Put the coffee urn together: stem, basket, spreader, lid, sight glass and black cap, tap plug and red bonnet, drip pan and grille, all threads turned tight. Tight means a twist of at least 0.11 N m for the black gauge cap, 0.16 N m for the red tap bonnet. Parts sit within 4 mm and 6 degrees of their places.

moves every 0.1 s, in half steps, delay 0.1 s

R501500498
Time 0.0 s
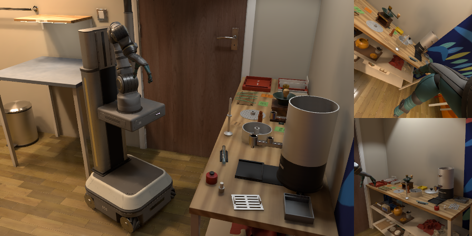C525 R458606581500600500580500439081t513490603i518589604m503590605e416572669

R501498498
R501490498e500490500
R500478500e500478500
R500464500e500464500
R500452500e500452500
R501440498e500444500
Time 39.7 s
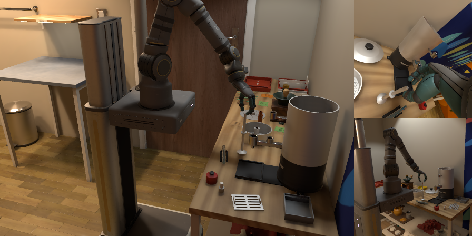C525 R563619518500600500547500412024t513521604i520558605m506558605e493516544

R499532498t500503500i500498500m500499500
R499518498t500499501i500499500
Rt500499500
Rt500502500i500497500m500497500
Rt500505500i500494500m500495500
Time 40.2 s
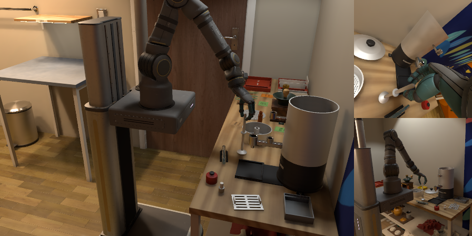C525 R563624518500600500547500412021t513522604i520556605m506557605e498518549

Rm500495500
Rt500505500i500494500m500495500
Rt500505500i500494500m500495500
Rt500505500i500494500m500495500
Rt500505500i500494500m500495500
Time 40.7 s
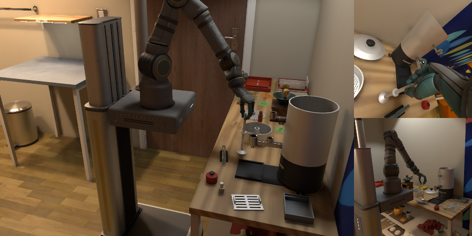C525 R563624518500600500547500412006t513529605i520547606m506549605e498518549

Rt500501500m500499500
Rt500505498i499497498m499498498
Rt501509497i498497498m499497498
Rt501509497
Ri499497499m500495499
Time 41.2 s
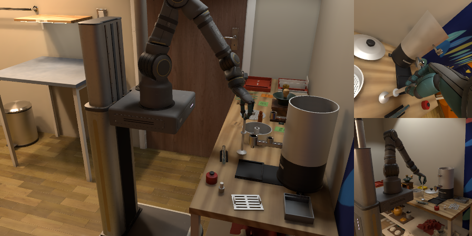C525 R563624518500600500547500412002t513531604i520544605m505547605e498518549

R501494498i499496499
R501478498m500495498
R503456495500498500500
R506422492500494500500
R512390484500488500500
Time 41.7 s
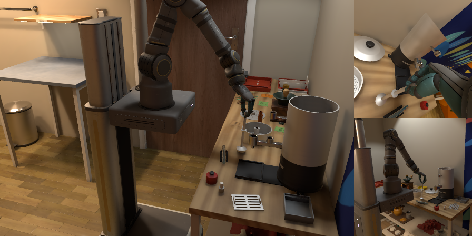C525 R564621517500600500547500412001t513532604i520544606m505547606e497517547

R518368476500484500500
R525356468500482500500
R529352463500482500500
R533352460500482500500
R536352457500482500500
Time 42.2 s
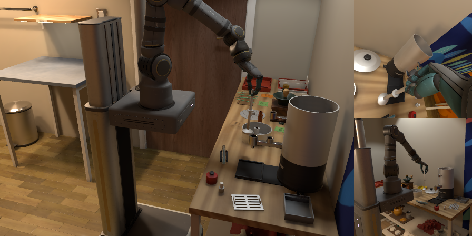C525 R568593512500600500557500418001t513532604i520544606m505547606e480513532

R539354454500480500500
R543356451500480500500e496500486
R544358449500480500500t499508498
R548360446500480500500
R552364438500480500500
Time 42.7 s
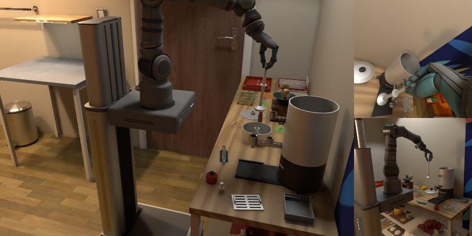C525 R576566503500600501566501425001t513531605i520544606m505547606e479513530

R560372432500480500500
R570384423498478499500
R586406413498476499500
R598436403497472497500
R607480397499470498500
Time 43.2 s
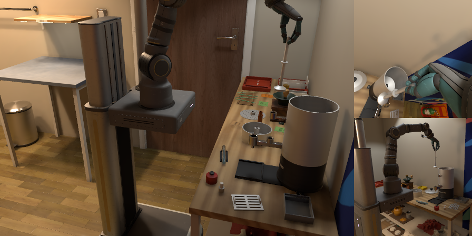C525 R589545489499600500576501434001t512532605i520544606m505547606e501518539

R604520395499470498500
R585568415501476498500
R560608440501484498500
R537634467
R521648486499496498500
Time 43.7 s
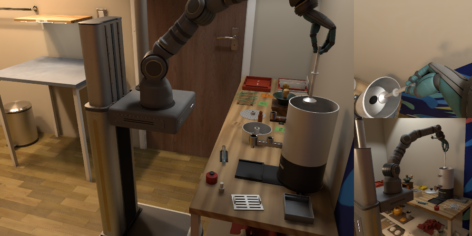C525 R605557474499600500584501446001t512532605i520544606m505547606e519529529

R511652495
R504652499
R500636500
R498614501
R498584501
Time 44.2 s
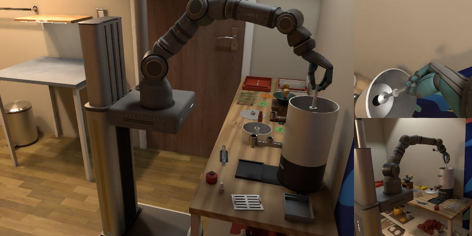C525 R606584473500600500585500447001t512532605i520544606m505547606e520530532

R498556501e510510506
R500534500
R500520500
R499510498
R499506498
